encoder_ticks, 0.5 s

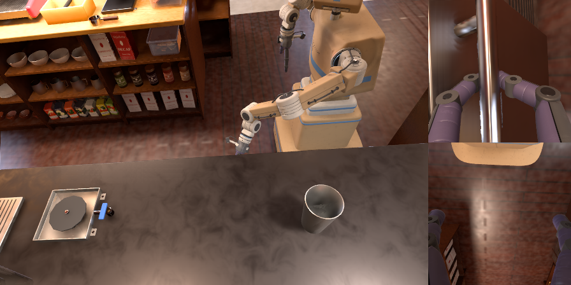R joints 141 -11 -83 95 -84 38 111, 283 22 797, 0 0 -100, 0 100 0, 126, tips 0 -74 146, 0 74 147. L joints 97 30 -124 71 -62 -40 -144, 576 477 531, 45 59 -67, -1 -75 -66, 0, tips 0 1 141, 0 -14 147. Torso joints 199. Camera 552 1155 1646, 8 -60 -79, -99 1 -10
3648,1918,1105,3128,1094,2479,3311,126,0,-74,146,0,74,147,3152,2388,634,2860,1347,1588,415,0,0,1,141,0,-14,147,199

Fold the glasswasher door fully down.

3650,1912,1101,3119,1094,2481,3306,126,0,-74,146,0,74,147,3048,2228,645,2822,1294,1449,551,0,0,8,144,0,-7,145,199
